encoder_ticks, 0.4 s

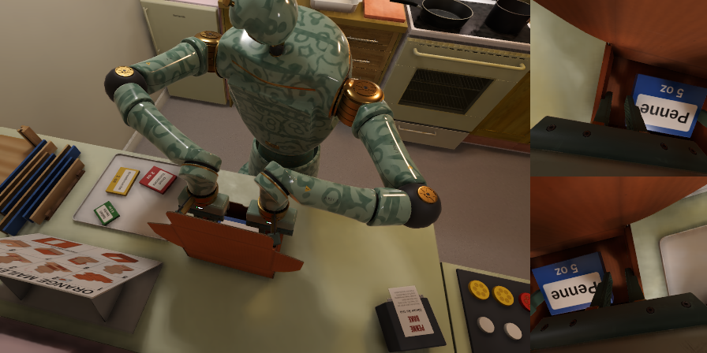R joints 124 9 -101 88 118 -91 93, 593 20 53, 20 4 -98, 24 -97 1, 24. L joints 111 44 -85 118 118 -116 127, 547 179 51, 20 7 -98, 26 -97 -2, 23. Torso joints 98. Base. Camera 789 274 711, -52 -24 -82, -47 88 4
3463,2146,896,3053,3393,1009,3105,24,3313,2544,1079,3393,3385,728,3495,23,98,0,0,2048

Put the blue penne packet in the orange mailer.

3434,2157,890,3066,3355,1039,3101,27,3265,2554,1098,3403,3346,737,3486,27,96,0,0,2049
